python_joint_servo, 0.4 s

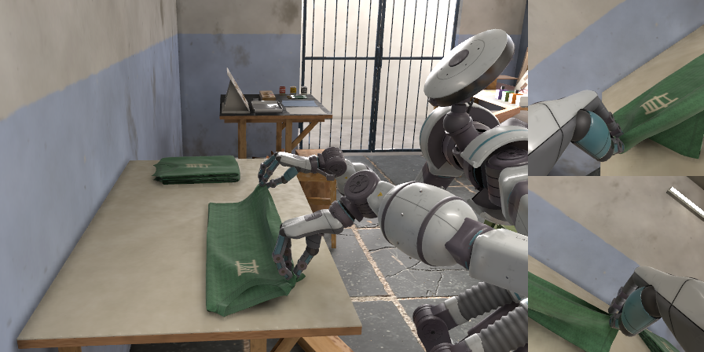R joints 40 34 2 136 -164 51 -156, 713 -277 94, 73 8 -67, 67 8 74, 0, tips 20 46 153, 30 64 155, 6 65 154. L joints 112 82 -75 140 42 -71 71, 631 327 89, 23 3 -97, -97 -11 -23, 0, tips 21 -43 154, 30 -62 155, 6 -63 154. Torso joints 274. Base. Camera 654 1377 658, 4 -95 -31, -100 -4 1
right.servo_j([0.697, 0.597, 0.033, 2.378, -2.867, 0.892, -2.731])
right.gripper.move(0.000)
right.move_thumb(0.020, 0.046, 0.153)
right.move_index(0.030, 0.064, 0.155)
right.move_middle(0.006, 0.065, 0.154)
left.servo_j([1.953, 1.439, -1.312, 2.441, 0.738, -1.244, 1.245])
left.gripper.move(0.000)
left.move_thumb(0.021, -0.043, 0.154)
left.move_index(0.030, -0.062, 0.155)
left.move_middle(0.006, -0.063, 0.154)
torso.move(0.274)
base.move(0.000, 0.000, 0.000)

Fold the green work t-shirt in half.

right.servo_j([0.658, 0.613, 0.058, 2.409, -2.844, 0.907, -2.721])
right.move_thumb(0.025, 0.078, 0.140)
right.move_index(0.028, 0.041, 0.145)
right.move_middle(0.007, 0.056, 0.149)
left.servo_j([1.951, 1.451, -1.306, 2.460, 0.780, -1.265, 1.235])
left.move_thumb(0.025, -0.077, 0.140)
left.move_index(0.028, -0.040, 0.145)
left.move_middle(0.007, -0.053, 0.149)
